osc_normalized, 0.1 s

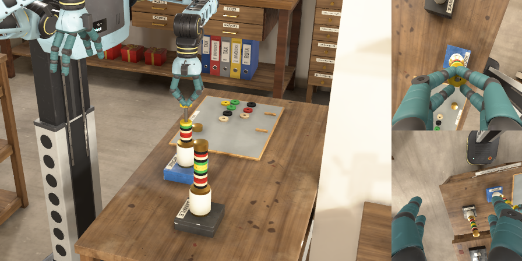R 344 -380 452, 0 0 -100, 0 100 0, 112, tips 19 -66 131, 19 66 131, -19 66 131, -19 -66 131. L 470 -77 254, 5 -11 -99, -90 -44 0, 0, tips 20 5 127, 19 -7 128, -19 -11 129, -19 13 131. Base. Camera 1265 -1345 953, -45 76 -47, 85 52 1

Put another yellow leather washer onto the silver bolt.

[0.000, 0.000, 0.000, 0.000, 0.000, 0.000, -1.00, 0.000, 0.000, 0.000, 0.000, 0.000, 0.000, 0.000, 0.000, 0.000, 0.000, 0.000, 0.000, 0.000, -0.001, -0.028, 0.011, 0.004, 0.000, 1.00, 0.000, 0.000, 0.000, 0.000, 0.000, 0.000, 0.000, 0.000, 0.000, 0.000, 0.000, 0.000, 0.000, 0.000, 0.000]
